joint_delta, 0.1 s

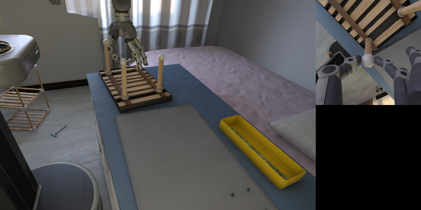R joints -36 23 -17 120 -1 45 31, 488 162 1021, 0 0 -100, 85 -53 0, 26, tips 0 -27 175, 30 96 176, 0 23 178, -30 95 176. Torso joints 852. Base. Camera 406 -676 1366, 25 78 -57, 96 -25 7

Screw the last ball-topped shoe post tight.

R445506438502537505731485t500519493i500500500m500469486r500500500 B500500500
